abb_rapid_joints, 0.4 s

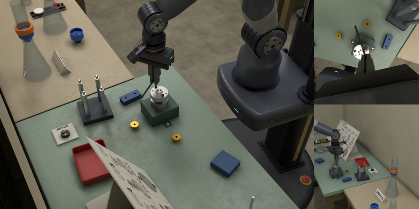R joints 2 20 102 0 59 -45, 425 -10 145, 0 0 -100, 68 -73 0, 3. Torso joints 420. Base. Camera 741 886 1009, -24 -66 -72, -93 36 -2
MoveAbsJ [1.7,19.5,101.7,0.2,58.7,-45.1], vmax, fine, tool0;
g_MoveTo 3.5;
Set_torso [420.4];
Set_base [0.0,0.0,0.0];

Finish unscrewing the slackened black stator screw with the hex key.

MoveAbsJ [2.8,19.8,101.4,0.4,58.7,3.8], vmax, fine, tool0;
g_MoveTo 0.2;
